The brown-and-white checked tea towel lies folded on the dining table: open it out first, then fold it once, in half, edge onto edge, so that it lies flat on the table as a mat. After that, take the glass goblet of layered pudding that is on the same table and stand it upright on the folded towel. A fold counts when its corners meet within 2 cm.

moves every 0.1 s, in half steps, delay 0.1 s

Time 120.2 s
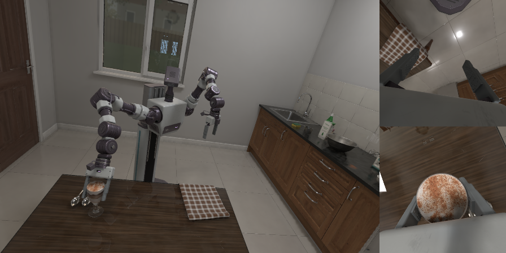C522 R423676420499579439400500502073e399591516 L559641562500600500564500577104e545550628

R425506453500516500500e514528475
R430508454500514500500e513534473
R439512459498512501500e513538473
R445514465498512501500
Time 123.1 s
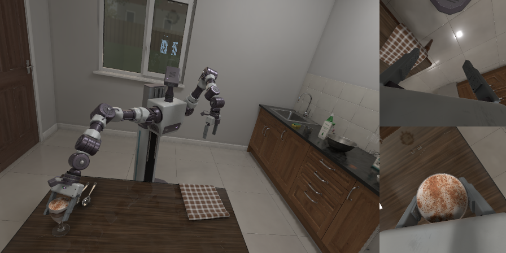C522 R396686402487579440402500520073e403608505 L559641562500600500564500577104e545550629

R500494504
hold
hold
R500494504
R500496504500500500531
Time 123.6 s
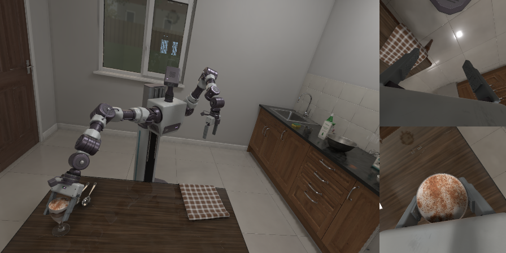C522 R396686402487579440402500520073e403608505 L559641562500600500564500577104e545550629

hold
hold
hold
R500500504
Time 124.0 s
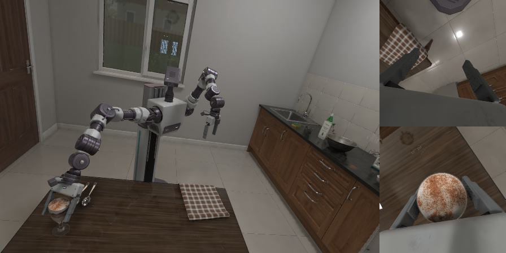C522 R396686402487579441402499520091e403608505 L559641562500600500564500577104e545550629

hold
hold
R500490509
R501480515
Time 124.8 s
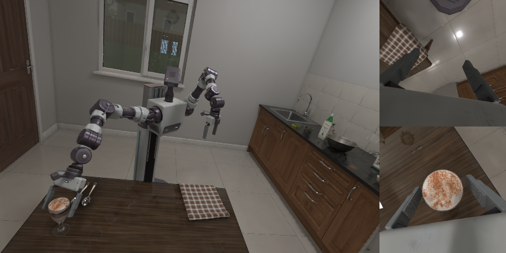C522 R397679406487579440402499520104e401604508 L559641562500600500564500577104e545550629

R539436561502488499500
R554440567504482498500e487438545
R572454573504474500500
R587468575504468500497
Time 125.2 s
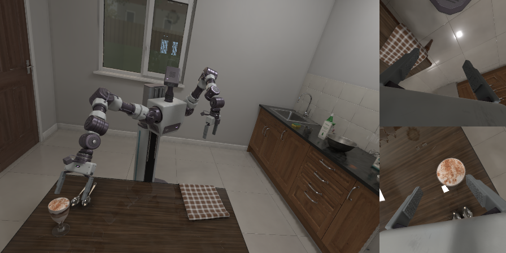C522 R406667418494580440401500510104e397591517 L559641562500600500564500577104e545550628

R606484577504462500500
R612498576504458500495e495478521
R621508576507456501500
R623510575506456499500
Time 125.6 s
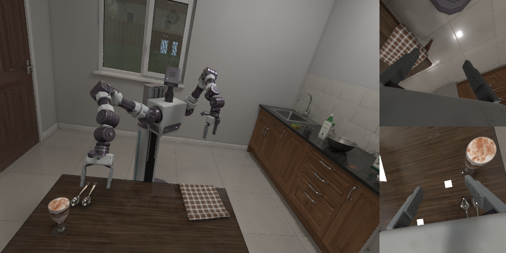C522 R427665432508581442401499484098e394584525 L559640562500600500564500577104e545550628

R622516573504458500497
R623520572503458501494e514504484
R622524569504458503500e524506472
R622528569505458502500e530510465
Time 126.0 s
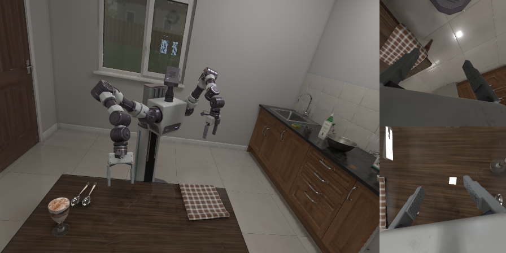C522 R451669445523583449410499457092e396583524 L559641562500600500564500577104e545550628

R621528567503458501500e534514461
R622530569503458501494e541516457
R619528568503460501500e551514454
R616528567503460501496e560512454
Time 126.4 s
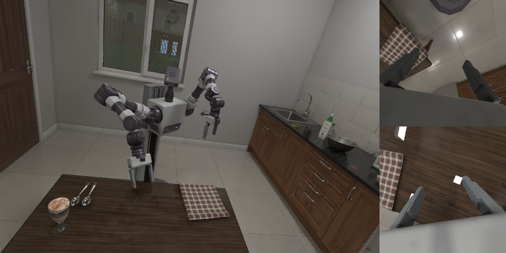C522 R476675457535585460425499433086e403585517 L559641562500600500564500577104e545550628

R617528569503460501500e574504456
R615528570503460501500
R613528569503462501500
R608528564503464501500
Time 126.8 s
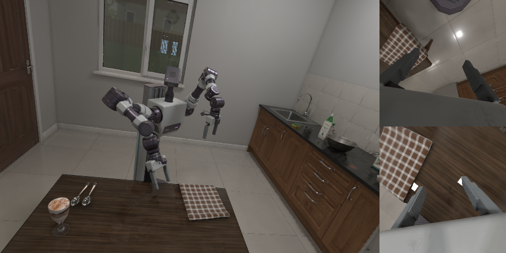C522 R500681470543586472446499416084e417585508 L559641562500600500564500577104e545550628

R598530558503468501500
R593534556503470501500
R584536552500474500500
R576538545500478500500
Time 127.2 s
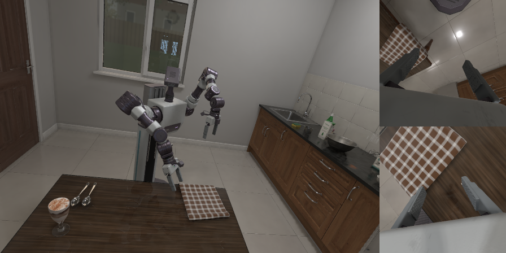C522 R519688481546587483466500406084e435585502 L559641562500600500564500577104e545550628

R570538541500482500500
R565540537499484498500e572534484
R560538535499486498500e562538485
R552536532500488500500
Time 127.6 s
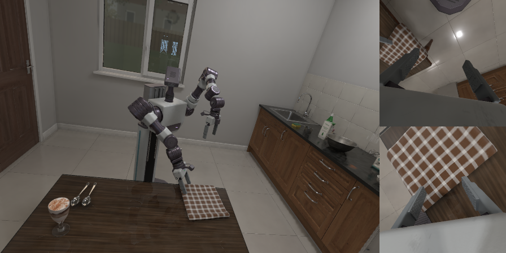C522 R534696488548587489478500403084e452589498 L559641562500600500564500577104e545550628

R543528528500490500500
R537522524499492498500
R527516518499494498500
R517510512
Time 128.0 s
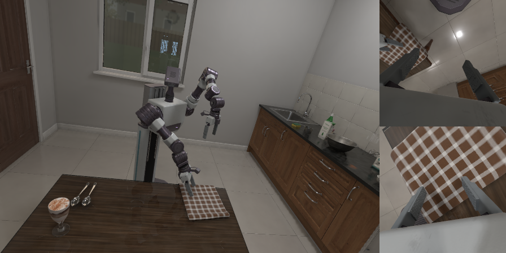C522 R542702493549587492484500401084e462594497 L559641562500600500564500577104e545550628

R510504506500498500500
hold
hold
hold
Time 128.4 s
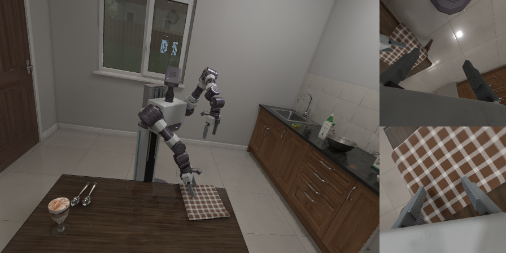C522 R544704494549587493485500401084e465596497 L559641562500600500564500577104e545550628

hold
R499498503
R498500501
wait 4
R499504503
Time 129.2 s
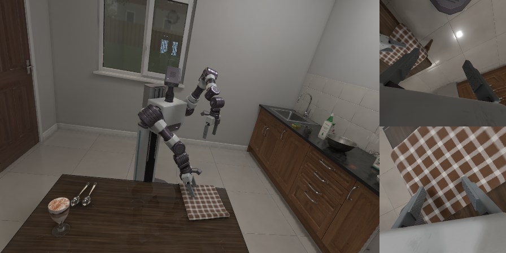C522 R544704494549587493485500401084e465596497 L559641562500600500564500577104e545550628

R499508503
R498512501
R500510500
R499510503
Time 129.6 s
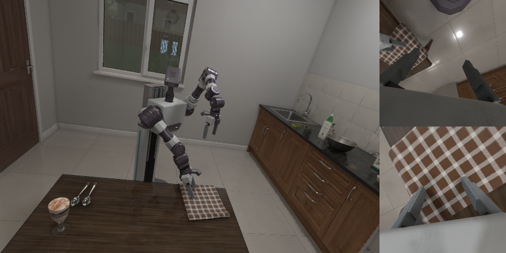C522 R544706494549587493485500401084e465597496 L559641562500600500564500577104e545550628

R499510503
R499510503
R501510502
R499498503
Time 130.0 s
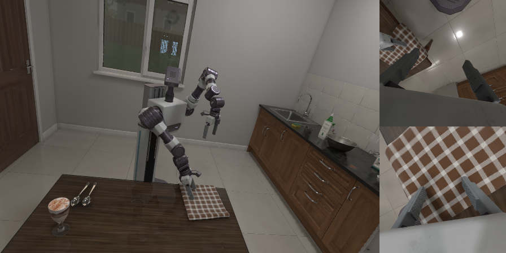C522 R544708494549587493485500401084e466599496 L559640562500600500564500577104e545550628

hold
hold
hold
hold
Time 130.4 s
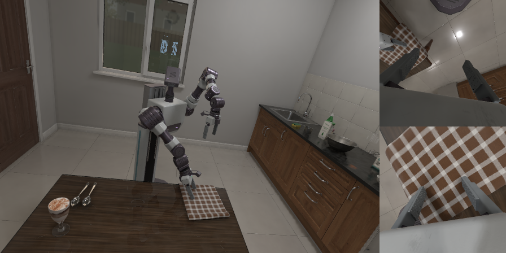C522 R544708494549587493485500401084e466598496 L559641562500600500564500577104e545550628

hold
hold
hold
hold
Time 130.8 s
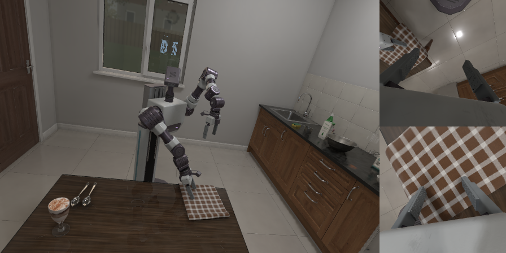C522 R544708494549587493485500401084e466598496 L559641562500600500564500577104e545550628

hold
hold
hold
hold
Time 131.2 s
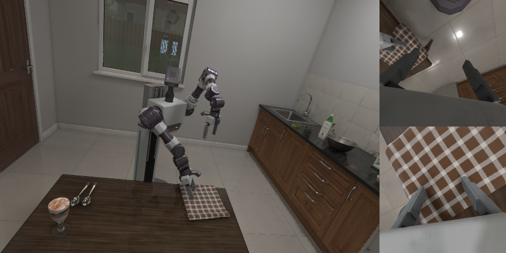C522 R544708494549587493485500401084e466598496 L559641562500600500564500577104e545550628

hold
hold
R500500500
R502500495500502500500
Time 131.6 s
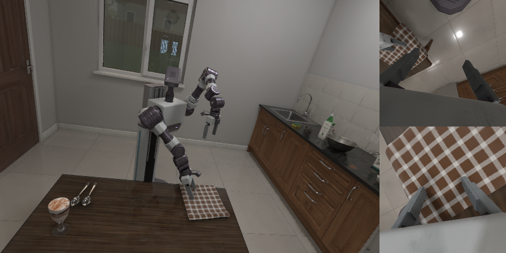C522 R544708494549587493485500401084e466598496 L559641562500600500564500577104e545550628

R507500487
R511498477500504500500
R514498466500506500500
R517496458500508500500
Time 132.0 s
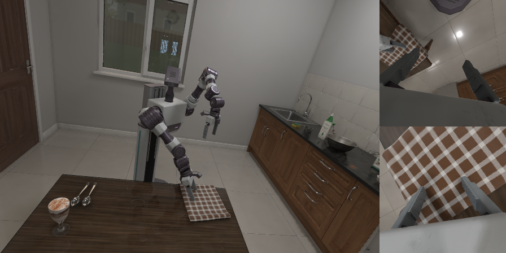C522 R545708490549587492484500401084e467599496 L559641562500600500564500577104e545550628

R519492453500510500500
R520492450500510500500
R521492452499510498500
R517494458497508499500
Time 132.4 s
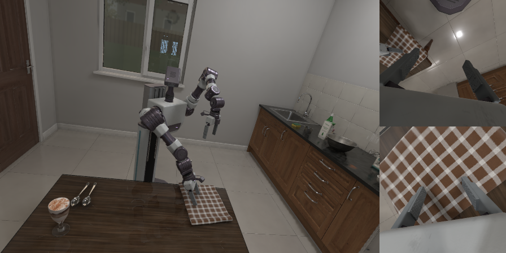C522 R549707480548587489477501403084e468600496 L559641562500600500564500577104e545550628

R516496465498508501500
R513500476
R509500487500504500500
R504500494
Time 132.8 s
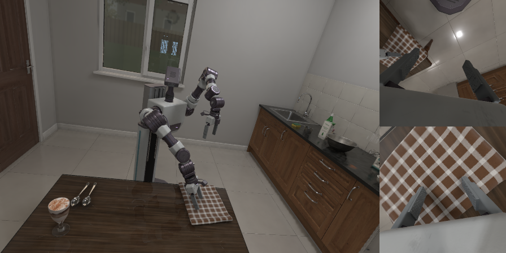C522 R552707473547587487473500404084e471602496 L559641562500600500564500577104e545550629

R502496499499500498500
hold
hold
R495490503 L499506498498492501496
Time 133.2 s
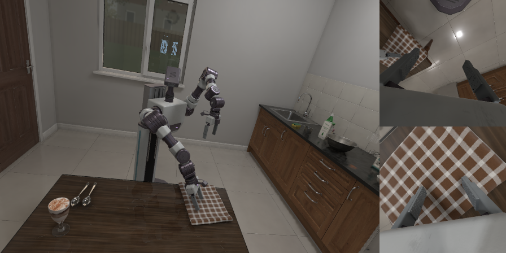C522 R552707473548587487473500404084e472602496 L559641562500600500564500577104e545550629

R488480504 L500514491494484501491
R479466506 L501524479490470503500e546522493
R469456509501498497497 L502534472486456503491e560530490
R458444510499492494500 L503548461480442505500e564538486
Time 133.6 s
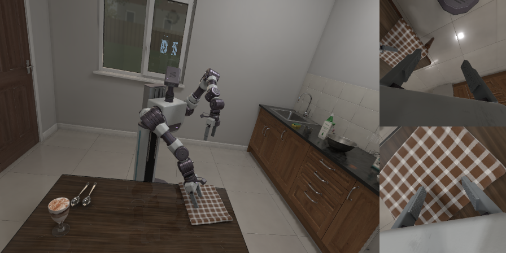C522 R549702473548587487473500404084e469600496 L559644559499600496552504585094e548552628

R445440512499488489497 L503556452476432505496e564544481
R436440514500484482500 L504562446474424506500e563548475
R431442519500478478500 L505564444474418506497
R428448521500474473500 L507564443472418507500
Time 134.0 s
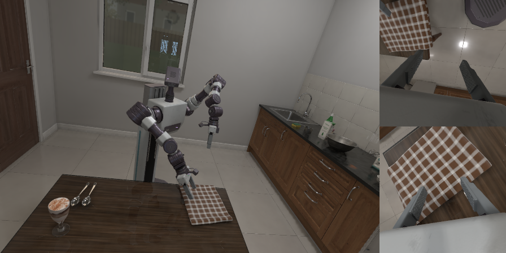C522 R538691476557582491481502402079e451595496 L560656549501598480506520598085e561560625

R427450523499472471497 L506566441473418509500
R425450524501472470500 L504564440472420512500
R427450523500472473500 L502562441471424514500
R437460521502476477500 L501552448472438516500
